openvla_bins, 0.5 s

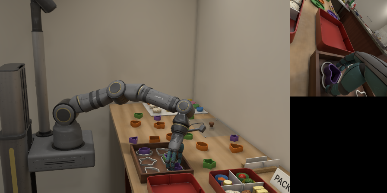R 114 254 1126, 1 98 21, -54 19 -82, 50, tips 12 8 105, 18 71 106, 3 70 105. Base. Camera 547, 1 -97 -24

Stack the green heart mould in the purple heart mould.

130 95 128 128 123 127 160 128 128 128 128 128 128 128 128 128 128 128 128
